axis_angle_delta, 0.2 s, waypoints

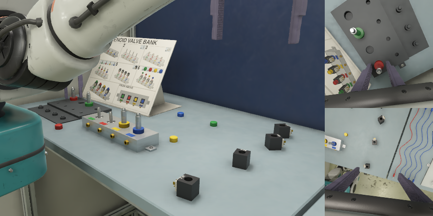R 360 -420 309, 0 0 -100, 0 -100 0, 128. L 600 426 22, 0 0 -100, -86 51 0, 46. Base. Camera -188 -635 339, 77 58 -28, 60 -80 1

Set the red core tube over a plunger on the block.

right position: 0.0 0.0 0.0
left position: 0.0 0.0 -0.7; rotation: 0.15 -0.97 -0.20 0.1
base: 0.0 0.0 0.0
